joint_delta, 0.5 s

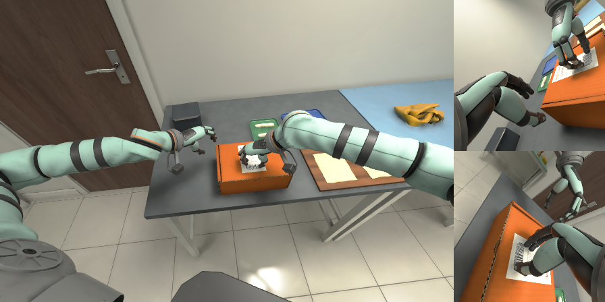R joints 85 28 -78 84 104 -52 -10, 487 89 896, 11 1 -99, 0 100 1, 33, tips 13 16 105, 18 61 105, 3 63 105. L joints 28 79 -36 128 36 -38 64, 486 240 933, 38 -18 -91, -82 39 -42, 40, tips 13 -13 105, 18 -65 105, 4 -66 106. Torso joints 239. Base. Head 20 42. Camera 138 30 1361, 61 25 -75, 34 -94 -4

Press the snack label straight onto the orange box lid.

R499497498496500498498501t500500500i500504501m500500500 L503495498499500496500499t500500500i500501501 B500500500 E500500
